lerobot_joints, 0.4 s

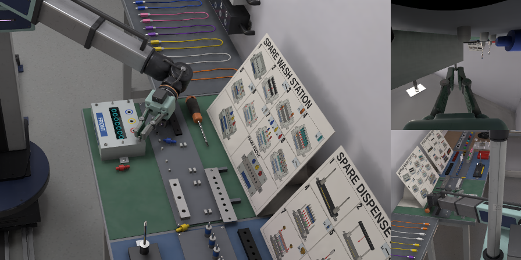R joints -58 72 146 146 -79 -93 -71, 607 464 75, 77 -62 -16, 63 78 0, 8. Torso joints 699. Base. Camera 1760 216 1137, -71 25 -66, 25 96 9
{"j1.pos": -57.7, "j2.pos": 72.3, "j3.pos": 145.8, "j4.pos": 145.8, "j5.pos": -79.4, "j6.pos": -93.5, "j7.pos": -71.2, "grip.pos": 8, "t1.pos": 698.8, "forward.pos": 0.0, "left.pos": 0.0, "turn_left.pos": 0.0}

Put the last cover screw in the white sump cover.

{"j1.pos": -58.0, "j2.pos": 72.2, "j3.pos": 145.7, "j4.pos": 145.7, "j5.pos": -79.1, "j6.pos": -93.7, "j7.pos": -71.5, "grip.pos": 0, "t1.pos": 698.8, "forward.pos": 0.1, "left.pos": 0.0, "turn_left.pos": 0.0}
